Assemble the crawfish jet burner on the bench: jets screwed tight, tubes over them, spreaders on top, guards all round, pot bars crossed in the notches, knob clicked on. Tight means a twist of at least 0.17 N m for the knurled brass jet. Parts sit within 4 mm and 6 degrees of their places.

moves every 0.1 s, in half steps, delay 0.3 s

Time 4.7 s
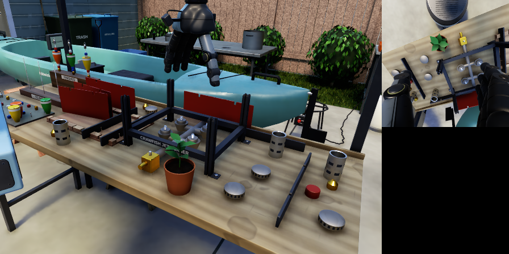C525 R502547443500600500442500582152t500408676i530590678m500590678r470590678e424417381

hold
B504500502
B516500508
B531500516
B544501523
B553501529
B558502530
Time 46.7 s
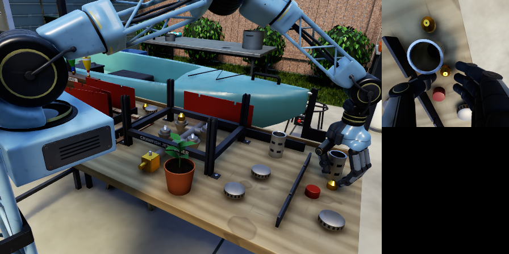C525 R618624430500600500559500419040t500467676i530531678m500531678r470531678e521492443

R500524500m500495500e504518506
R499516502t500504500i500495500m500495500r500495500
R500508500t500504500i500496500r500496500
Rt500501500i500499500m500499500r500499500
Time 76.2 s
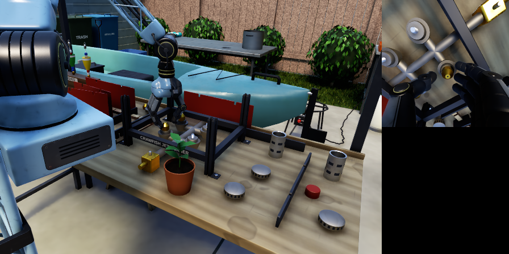C525 R480607499500600501407500463040t500468676i530531678m500530678r470530678e397456484

R588474478500452500500e577484495
R600484474500450500500e591490498
R605488472500450500500e595496498
R607490472501450498500e596500496
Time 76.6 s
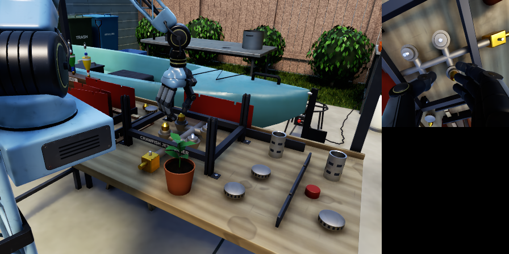C525 R494598495500600501423500436041t500467676i530531678m500531678r470531678e409451481

R607490472501450498500e593500493
R607492472501448498500e594504489
R607492472503448499500e591506485
R607490472503450499500e590508483
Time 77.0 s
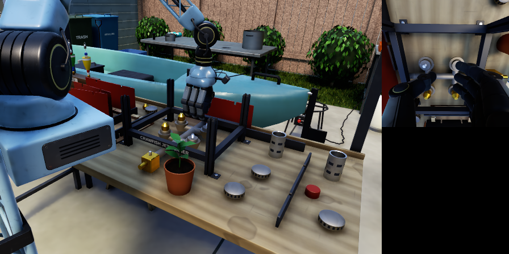C525 R517596489499600500452500412041t500467676i530531678m500531678r470531678e430450480

R607490472501450498500
R607492472501450498500
R607494472501450498500
R608498470501450498500
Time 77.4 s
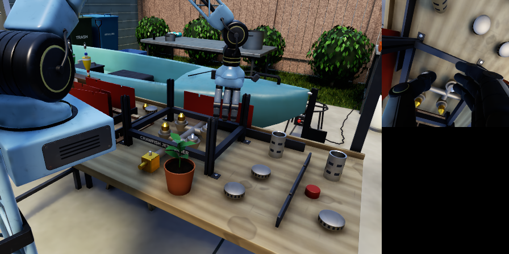C525 R540594482499600500489500401041t500467676i530531678m500531678r470531678e449452477

R605502472501450498500
R605506472501450498500
R607508472503450499500
R608510470503450499500e586540471
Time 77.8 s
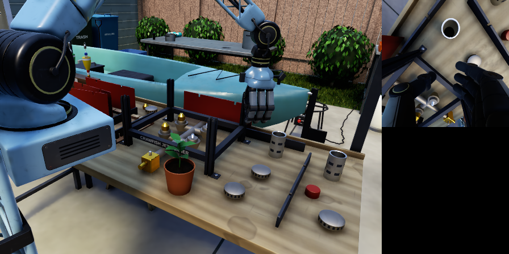C525 R563594476499600500527500404041t500467676i530531678m500531678r470531678e469457471

R608510470501450498500e582544469
R604512473501450498500e583544463
R605510472501450498500e582548459
R608510470501450498500e579552455
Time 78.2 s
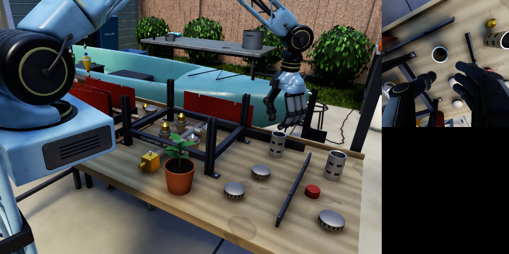C525 R586596470499600499561500421041t500467676i530531678m500531678r470531678e488466464

R607512472501450498500e578558453
R605514472503450499500e575564449
R602518473503452499500
R594528474501456498500
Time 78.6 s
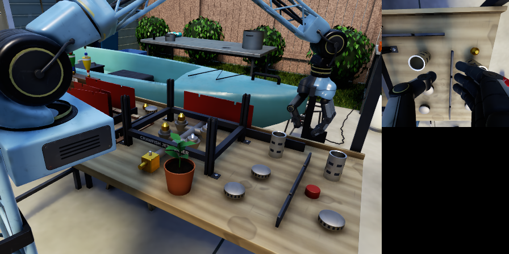C525 R609598463499600499586500449041t500467676i530531678m500531678r470531678e506478455

R579540479501462496500
R557556485501472496500
R538566491501482498500
R520568497
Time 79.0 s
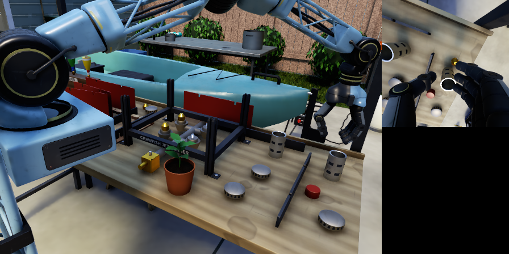C525 R631605457499600499599501483041t500467676i530531678m500531678r470531678e521495444

R508558501501496498500
R502540501
R499524502
hold
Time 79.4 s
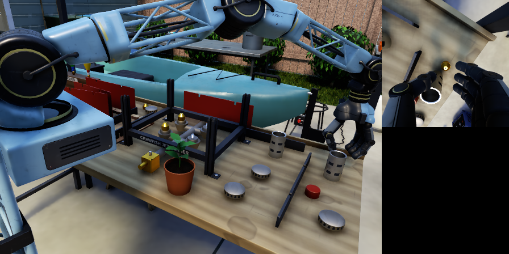C525 R635618456499600499599501489041t500467676i530531678m500531678r470531678e527508440

R497504501
hold
hold
R500506500
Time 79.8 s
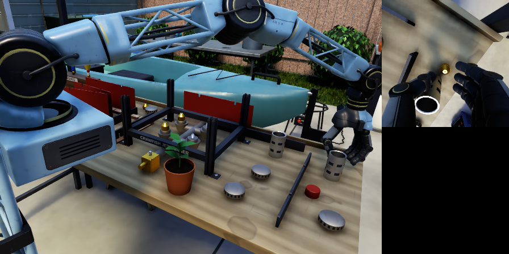C525 R634621456500600499599500490041t500467676i530531678m500531678r470531678e527510440

R500514500
R497526501
R497534501t500501500i500499500m500498500r500498500
R500538500t500504500i500495500m500495500r500495500
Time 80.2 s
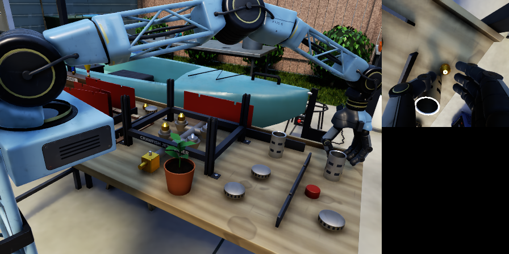C525 R634623456500600499599500490041t500467676i530531678m500531678r470531678e528511440

R500534500m500495500r500495500
R500526500t500504500i500495500m500495500r500495500
R500512500t500504500i500496500m500496500r500496500
Rt500501500i500500501m500499500r500499500
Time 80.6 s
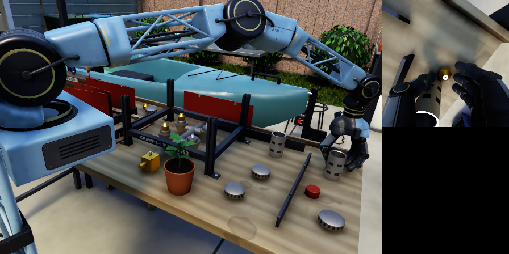C525 R634630456500600499599500490035t500469676i530528678m500528678r470527678e528516440

Rt500505499i500498499m500497499r500498499
R500500500t500502500i500498500m500499500r500499500
Rm500498500r500499500
Rt500505498i500497499m500496499r500497499
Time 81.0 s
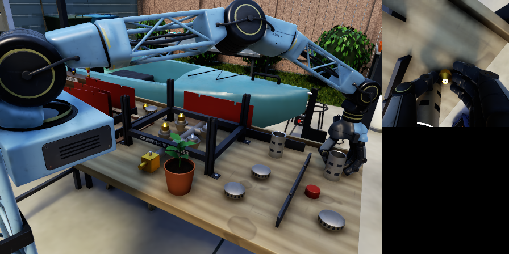C525 R634632456500600499599500490027t500473675i530524678m500524678r470523678e529517440

Rt500510497i500495499m500494498r500495499
Rt500510497m500494498r500495499
Rt500509497i500495499m500492498r500495499
Rt500508498m500490497
Ri500497499m500489497
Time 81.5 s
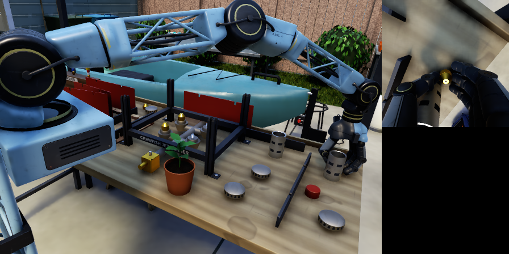C525 R634632456500600499599500490024t500477674i530520677m500524678r470519677e529517440

Rm500488497r500498500
Rt500508498
Ri500499500m500487497
R500496500r500499500
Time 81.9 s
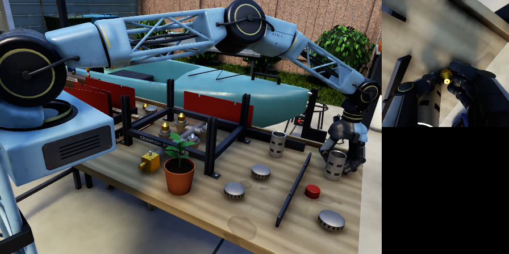C525 R634632456500600499599500490023t500478675i530516676m500525678r470515676e529517440

R500488500
R500472500
R500452500i500499500m500486496r500499500
R499430502
R497416503500496500500e484448509
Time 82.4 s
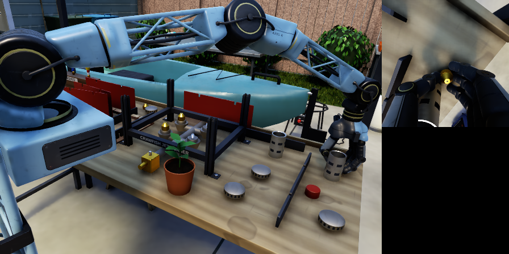C525 R634629456500600499599500490023t500478675i530516676m500525679r470515676e528515440

R486408508500484500500
R469412514500468500500
R452422520500450500500
R434436528499434502500
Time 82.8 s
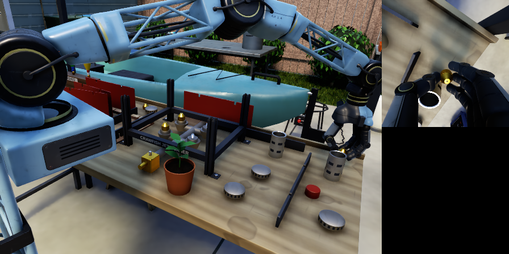C525 R633613457500600500600500495023t500478675i530515676m500525679r470514676e525503442

R423450535497420501500
R417460537498412499500
R411464537499408502500t500508498i500499500m500485495r500499500
R409462538499404502500
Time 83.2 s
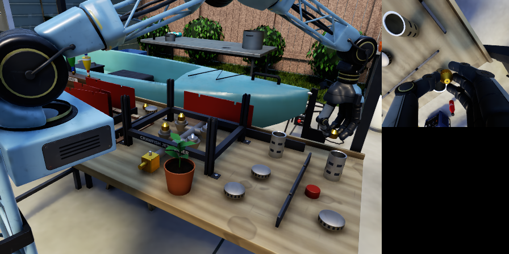C525 R620598463501600500591499540023t500478675i530515676m500525679r470514676e515482444

R405462541499402502500e445420492
R402460544499398502500
R400460543497396501500
R403460540497396501500t500509497i500499500m500484495r500499500
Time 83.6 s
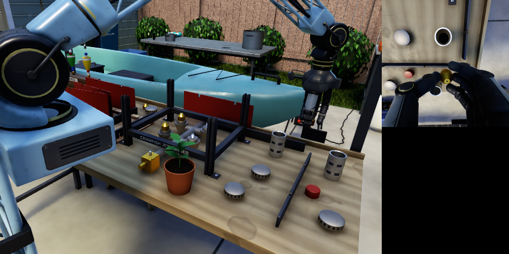C525 R601591471501600500543499590023t500478675i530514676m500525679r470513676e503463443

R403460540499398502500
R403460542499398502500
R401466541499396502500
R403474542499396502500e462458477
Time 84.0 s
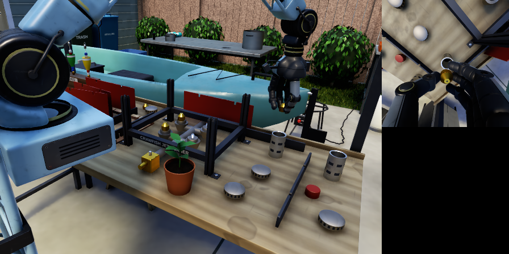C525 R580582481501600500467501594023t500478675i530513676m500525679r470513676e492448438

R405488543499398502500
R402504544499398502500
R405522541499402502500
R409538538499404502500
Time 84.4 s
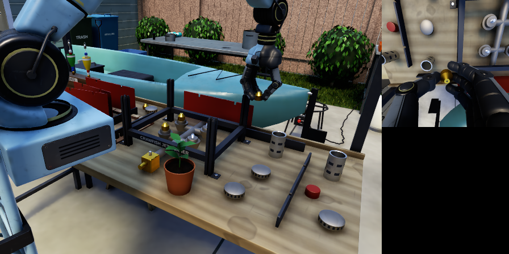C525 R559577490501600500410501544023t500478675i530513676m500525679r470512676e484438433

R415554538500410500500
R420564536500416500500
R426572532499422502500
R434576528499428502500
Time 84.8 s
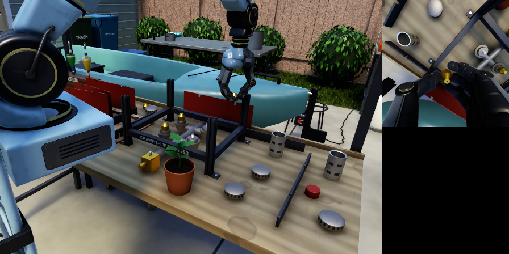C525 R539584499501600500403501474023t500478675i530513676m500525679r470512676e483437432

R447572522501436503500e540538513
R457562518502448501500e550542498
R472546511502462501500e547536490
R485530507502474501500e533526491
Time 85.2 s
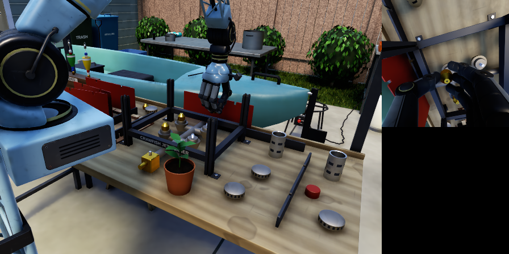C525 R525600505500600500431500427023t500478675i530513676m500525679r470512676e489444436

R492514503500486500500e519514494
R497504501500494500500
hold
R501500498
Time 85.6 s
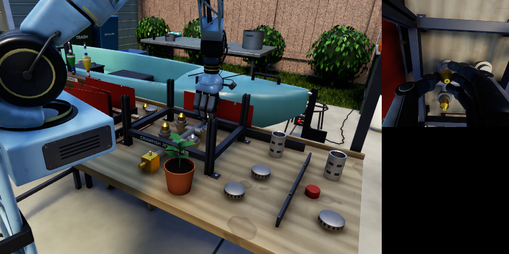C525 R520608507500600500449500414023t500478675i530513676m500525679r470512676e497450435

hold
hold
R501504498
R499510497e510508495
R499514497e517514494
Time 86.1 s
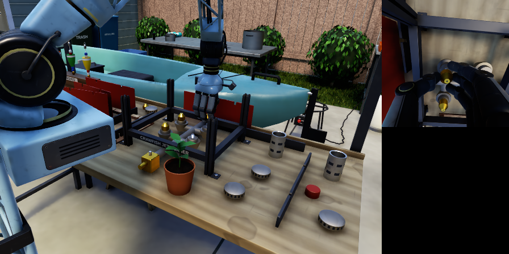C525 R520608507500600500449500414023t500478675i530513676m500525679r470512676e497450435

R501516498e517516496
R500516500e512512502
R497516501e507510505
R500512500
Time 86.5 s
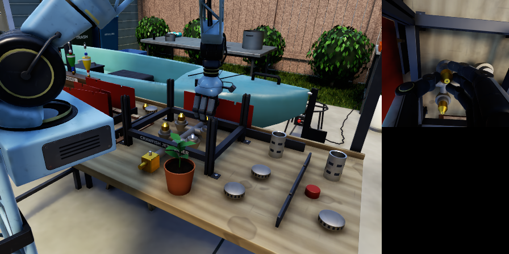C525 R520611507500600500449500414023t500478675i530513676m500525679r470512676e500453434

R500506500
R498502499
hold
hold
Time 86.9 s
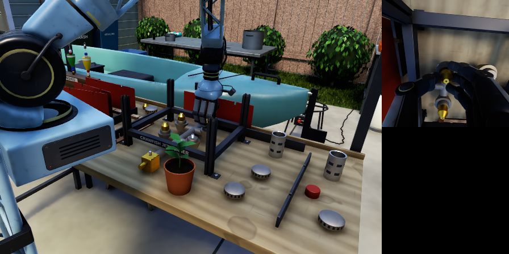C525 R520613507500600500449500414023t500477676i530513676m500524679r470512676e501455435

R500500500500526500500t500511497m500484495
R500500500500554500500i500499500
R500502500502578501500t500512496m500483495r500499500
R502502501503596499500
R503502499500606500500
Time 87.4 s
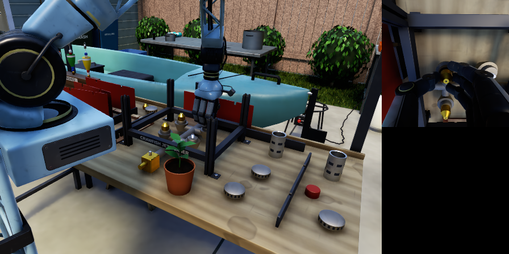C525 R520613507500600500434500425023t500477676i530513676m500524679r470512676e499454437

R503502499500610500500
R501502498500610500500
R501502498500610500500e451488544
R499502497500610500500
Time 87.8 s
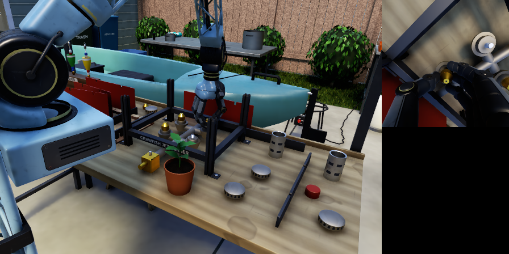C525 R521614506499600500400500491023t500478676i530512676m500524679r470511676e492451443

R499500497498610499500
R497502497498610499500
R497502497500610500500
R496500499500610500500
